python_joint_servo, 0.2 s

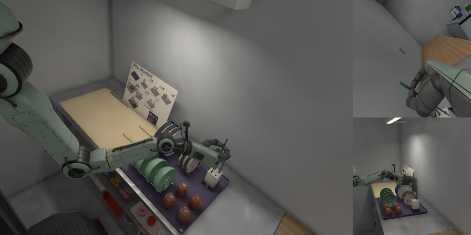R joints 29 14 98 -24 -33 109, 705 -366 1097, 98 -8 -16, -9 -99 -6, 0, tips 22 44 129, 25 65 130, 8 53 82, -13 50 73. Torso joints 704. Base. Camera 60 -622 1729, 59 51 -63, 74 -65 16
arm.servo_j([0.504, 0.238, 1.708, -0.418, -0.584, 1.910])
arm.gripper.move(0.000)
arm.move_thumb(0.022, 0.044, 0.129)
arm.move_index(0.025, 0.065, 0.130)
arm.move_middle(0.008, 0.053, 0.082)
arm.move_ring(-0.013, 0.050, 0.073)
torso.move(0.704)
base.move(0.000, 0.000, 0.000)

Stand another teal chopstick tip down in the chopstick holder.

arm.servo_j([0.482, 0.250, 1.684, -0.461, -0.582, 1.952])
arm.move_thumb(0.023, 0.047, 0.128)
arm.move_index(0.026, 0.062, 0.129)
arm.move_ring(-0.013, 0.050, 0.072)
base.move(0.000, 0.000, 0.001)
